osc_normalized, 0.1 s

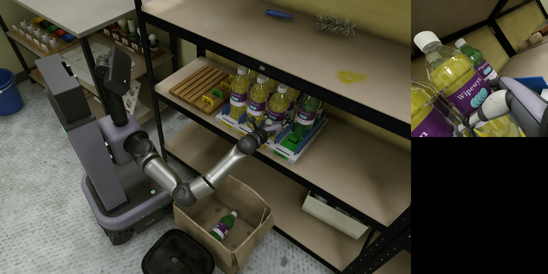R 558 -410 713, 73 69 -2, 69 -73 0, 81, tips 13 -7 104, 18 87 105, 3 87 106, -10 86 102. Base. Camera -167 -947 1521, 39 55 -74, 82 -58 0

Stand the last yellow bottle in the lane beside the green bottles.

[-0.026, -0.026, -0.001, 0.000, 0.000, 0.000, -0.54, 0.001, 0.030, 0.002, 0.000, -0.014, 0.001, 0.000, -0.012, 0.000, 0.000, 0.000, 0.000, 0.000, 0.000, 0.000]
